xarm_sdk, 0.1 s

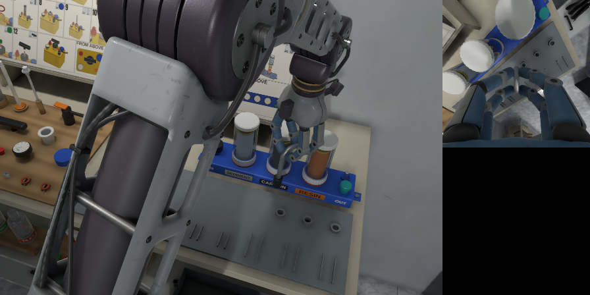R 855 -137 184, -3 2 -100, -62 -79 0, 5, tips 18 -10 146, 18 11 146, -18 10 146, -18 -11 146. Camera 287 -162 748, 66 21 -72, 32 -95 2
arm.set_servo_cartesian([855.4, -137.0, 184.4, 179.8, 1.9, -38.2])
arm.set_gripper_position(32)
arm.move_thumb(18.4, -9.8, 146.3)
arm.move_index(18.4, 11.0, 146.3)
arm.move_middle(-18.4, 10.4, 146.0)
arm.move_ring(-18.4, -10.7, 145.9)

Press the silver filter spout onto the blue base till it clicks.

arm.set_servo_cartesian([856.3, -184.5, 183.3, 179.3, 1.4, -52.2])
arm.set_gripper_position(0)
arm.move_thumb(18.4, 0.4, 141.8)
arm.move_index(18.4, -4.0, 140.0)
arm.move_middle(-18.4, -3.7, 139.7)
arm.move_ring(-18.4, 3.3, 139.5)
